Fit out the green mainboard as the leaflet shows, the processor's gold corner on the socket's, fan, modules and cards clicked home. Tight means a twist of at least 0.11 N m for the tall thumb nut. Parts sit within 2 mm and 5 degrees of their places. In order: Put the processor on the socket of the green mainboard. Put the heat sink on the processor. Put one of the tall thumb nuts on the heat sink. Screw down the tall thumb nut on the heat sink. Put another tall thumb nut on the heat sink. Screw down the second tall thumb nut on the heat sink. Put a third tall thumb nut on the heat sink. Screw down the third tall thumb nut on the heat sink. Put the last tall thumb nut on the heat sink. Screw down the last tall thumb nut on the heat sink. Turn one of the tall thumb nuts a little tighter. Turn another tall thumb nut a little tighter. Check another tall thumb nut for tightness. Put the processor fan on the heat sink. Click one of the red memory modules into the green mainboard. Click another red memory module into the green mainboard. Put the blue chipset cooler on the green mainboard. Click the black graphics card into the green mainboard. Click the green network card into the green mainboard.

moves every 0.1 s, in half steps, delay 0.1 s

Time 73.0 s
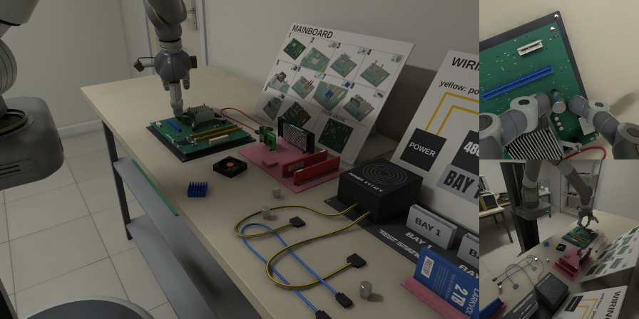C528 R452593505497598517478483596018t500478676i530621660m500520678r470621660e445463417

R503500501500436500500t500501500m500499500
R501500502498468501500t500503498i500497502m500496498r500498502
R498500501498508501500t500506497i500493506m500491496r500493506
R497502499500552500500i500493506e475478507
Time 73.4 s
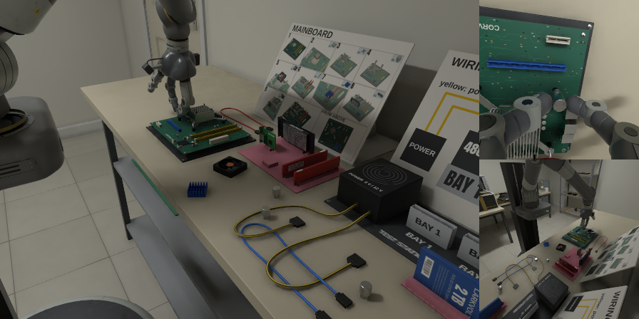C528 R453594505490599514444483581013t500480676i530623658m500517677r470623658e454470413

R496500499500578500500t500507498i500492506m500492498r500492506e448458521
R496500499500584500500i500492506m500492498r500492506e424442542
R496498499500584500500i500492506r500492506
R496498501500586500500i500492505r500492505
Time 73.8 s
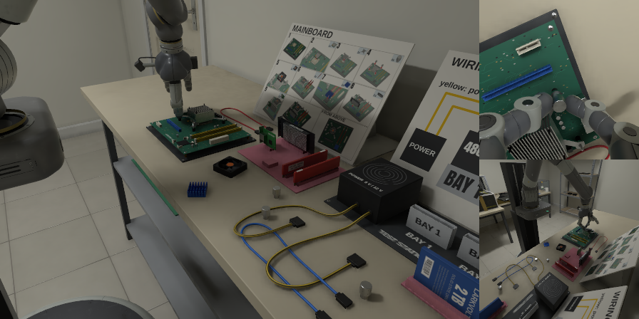C528 R453594505500599517498483599011t500481676i530614666m500516677r470614665e443462418

R496500501500586500500i500492505r500492505
R496500501499584498500i500492505r500492505
R497500503499584498500i500492505r500492505
R497500503502586499500i500492504r500492505
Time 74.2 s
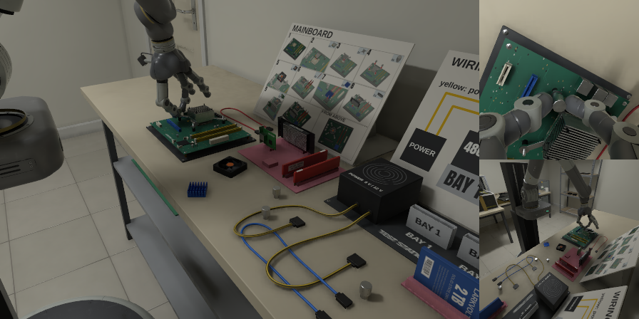C528 R452594504510599513559484579011t500481676i530604672m500516677r470605672e430455427

R497500503502578499500t500504498i500497501m500495498r500497502
R499498503499546498500t500501500i500503498m500499500r500503498
R499500503499506498500t500499500i500506497m500501500r500505497
R501500502500458500500t500497500m500502500
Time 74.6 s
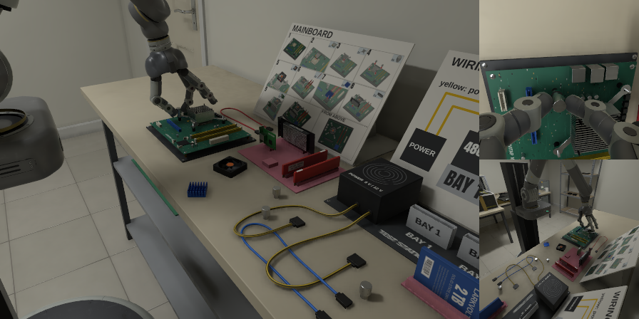C528 R452594505515599507587483545013t500480676i530601673m500516678r470601674e422454434

R502500499500424500500t500496500m500503500e537506466
R503500497500414500500m500503500
R503500497500414500500
R502500499500416500500i500510494m500502500r500510493
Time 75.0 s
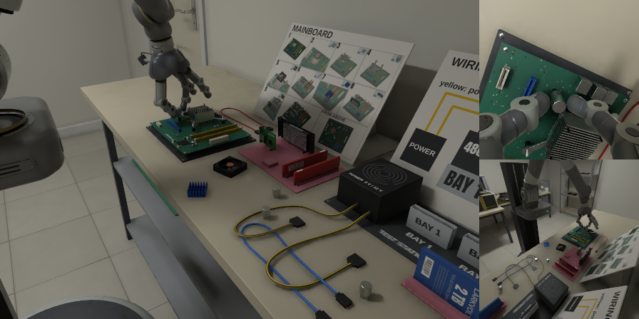C528 R452593505509599514550483585019t500477676i530604672m500519678r470604672e428455428

R502500499501418502500i500515490r500515490
R504500499501418502500i500514490m500501500r500516489e564534458
R504502499500416500500t500506500i500512490m500496500r500513490e577548455
R503502501500416500500
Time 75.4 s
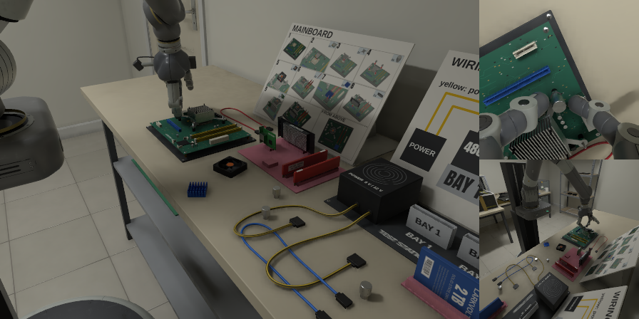C528 R452593504499599517488483598021t500476676i530618663m500521678r470619662e440460420

R503500501501420502500
R501500502500446500500t500502499
R501500502500482500500t500504498i500497502m500495498r500499500
R498500501498528501500t500506497i500493506m500491496r500495504e489492504
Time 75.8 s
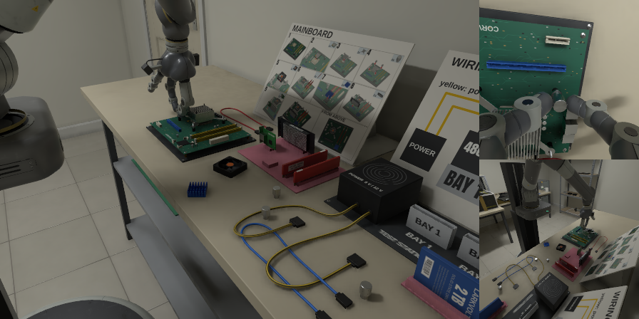C528 R453594505491598515443483580014t500480676i530624657m500518678r470623659e452469414

R497500499498566501500i500493506r500491507
R496500499500582500500t500507498i500492506m500491497r500492506e429446538
R496500499500584500500i500492506r500495504
R498498501500584500500i500492506r500498501
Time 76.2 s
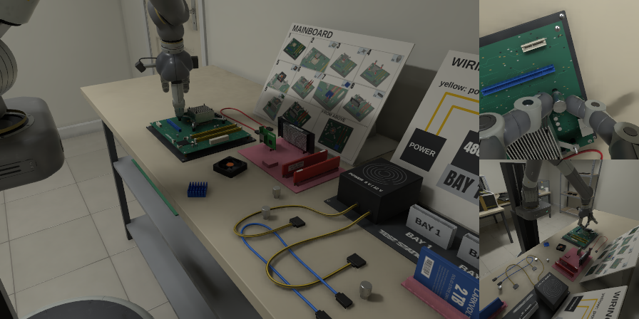C528 R453594505498599517489483598012t500481676i530616664m500516677r470609669e444463418

R498498501502584499500i500492505
R496498501501584497500i500492505
R496500501499584498500i500492505r500496502
R499500503500586500500i500492505r500494504
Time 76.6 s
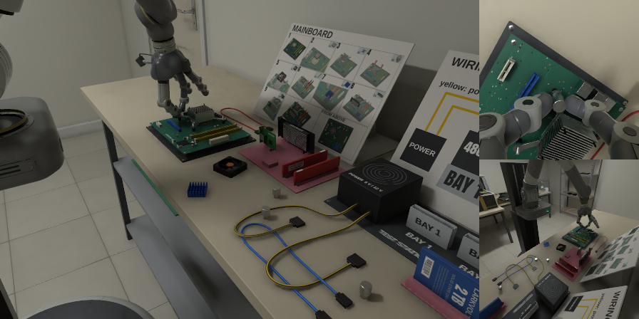C528 R452594504509599514551483584012t500481676i530606671m500516677r470608670e430455426

R499498503500586500500m500492497r500494504
R499498503500564500500t500503499i500499500m500496499r500499500
R499500503499532498500t500500499i500505497m500501500r500504497
R501500502499486498500t500498500i500505497m500502500
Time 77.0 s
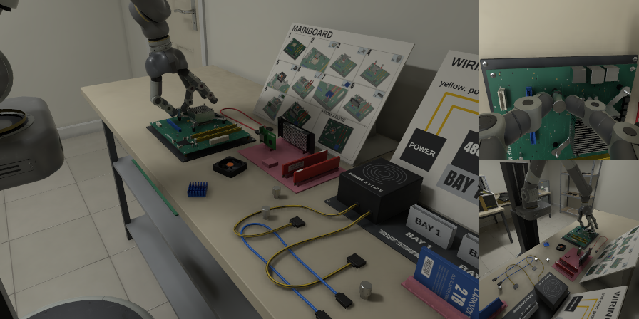C528 R452594505515599508588483545012t500481676i530600674m500516678r470603673e422454434

R500500500500440500500t500497500m500503500
R503500497500418500500t500497500m500503500
R503500497500414500500
R502500499501414502500e555516457
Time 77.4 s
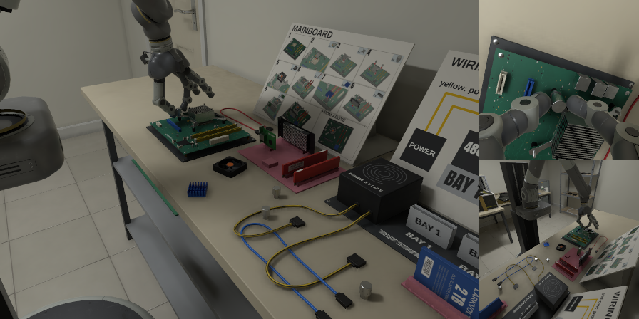C528 R452593505511599513558483579018t500478676i530605672m500519678r470608670e425454430

R502500499501416502500t500499500i500510493m500501500r500508494
R504500499500416500500t500499500i500515490m500501500r500512491
R502502499500416500500t500504500i500519486m500497501r500516488e565534462
R502502499501416502500t500505500m500496501
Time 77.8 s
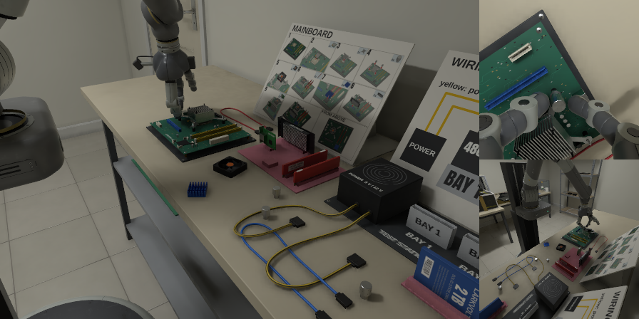C528 R452593505500599517497483599021t500476676i530616665m500520678r470616664e437458422

R506500500501414502500t500505500m500495500e565546468
R503500501500428500500t500503499i500502498m500497499r500501499
R501500502500462500500t500505498i500498502m500493497r500497502
R498500501498506501500t500507497i500493506m500490495r500493506
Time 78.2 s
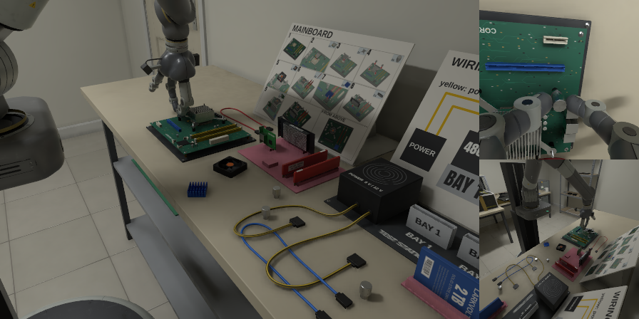C528 R453594505491598515444483581013t500480676i530624657m500517678r470624657e450467415

R497502499498550501500i500493506m500490496r500493506
R496500499500578500500t500507498i500492507r500492506e432450535
R496498499500588500500i500492506r500492506
R496498499500588500500i500492506r500492506
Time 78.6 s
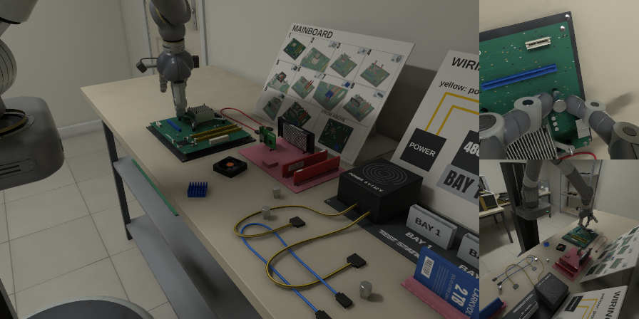C528 R453594505497599516481483597011t500481676i530617664m500516677r470616664e443462419

R497500499502584499500i500493505r500492505
R496500501499584498500r500492505
R496498501500584500500r500492505
R497498503500584500500r500492505
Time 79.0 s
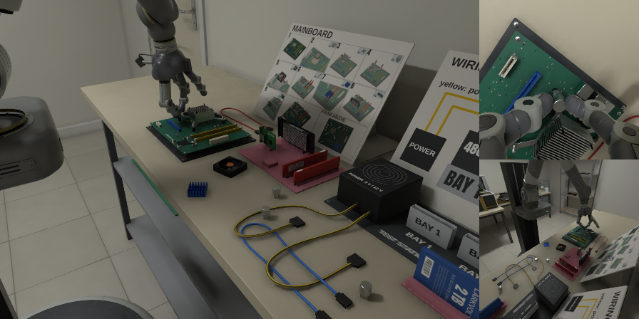C528 R452594504508599514545484588011t500481676i530607671m500516678r470606671e429455427

R497498503499586498500
R497500503499576498500
R499498503501544497500
hold
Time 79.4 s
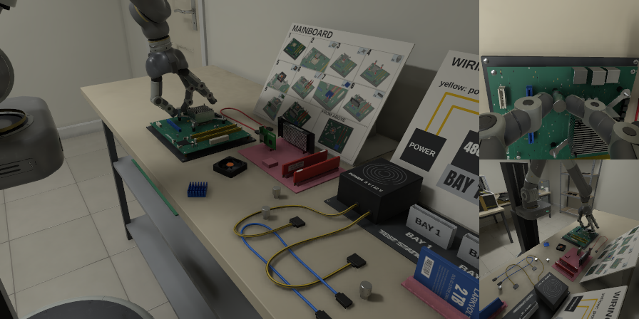C528 R452594504515599508586484548011t500481676i530606671m500516678r470600675e420453435

hold
R501500502500502500500t500506498i500501499m500492497
R501500502500498500500t500503499i500501500m500496499
R501498502500464500500t500499500i500501500m500501500
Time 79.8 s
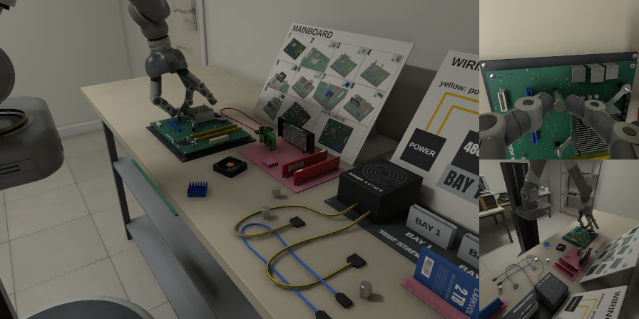C528 R452594504515599507588483545011t500481676i530605672m500516678r470599675e419453436

R501498502500428500500t500498500m500502500
R502500499500416500500t500497500m500503500
R504500499500416500500t500497500m500504500e551512458
R504500499501414502500t500497500m500503500
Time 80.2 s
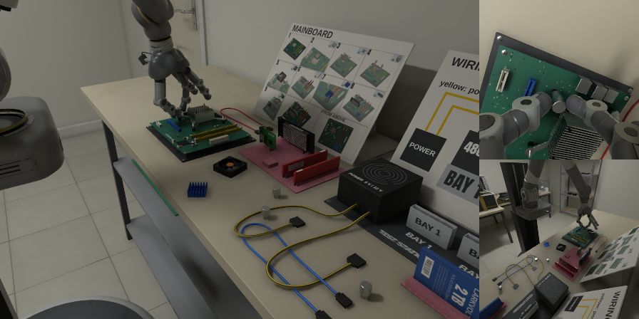C528 R452594505510599514553483583016t500479676i530606672m500518678r470599675e424453431

R504500499501416502500
R502500499501416502500i500508494m500501500r500511494
R502502499500416500500t500506500i500519485m500495500r500525482
R504502499500414500500t500506500m500495500e566540466
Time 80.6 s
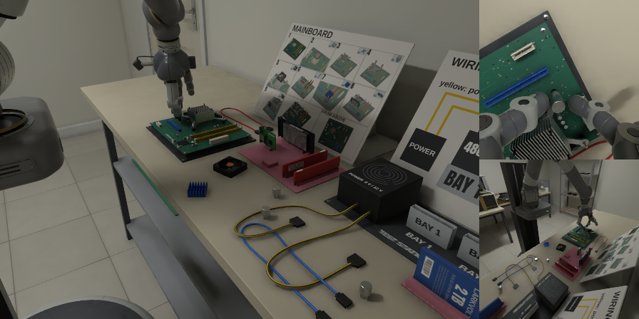C528 R452593505499599517491483598021t500476676i530607671m500521678r470605672e436458423

R502500499501416502500r500515488
R504500501501442502500t500502499i500508493m500498499r500508493
R501500502500478500500t500504498i500502498m500494497r500503497
R496502501500524500500t500505497i500496503m500490496r500495504e469478520
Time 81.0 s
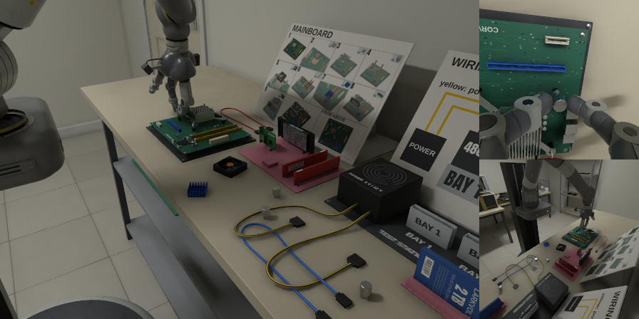C528 R453594505490598514444483581013t500480676i530621660m500517678r470622659e448466416

R497500499500564500500i500493506m500492497r500492506e436456536
R498498501500584500500t500507498i500493505m500491497r500493506
R497498499500586500500i500495504r500495504
R497498499500586500500i500496503r500498501
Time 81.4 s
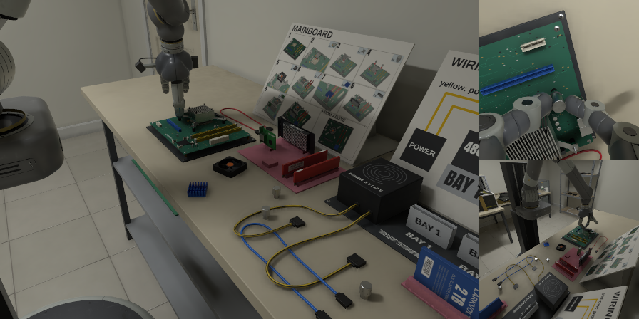C528 R453594505498599517488483598011t500481676i530612667m500516677r470611668e438459422

R498498501500584500500i500494504r500498501
R498498501499584498500i500497502r500498501
R496500501499584498500r500495503
R497500503500584500500i500499501r500494503
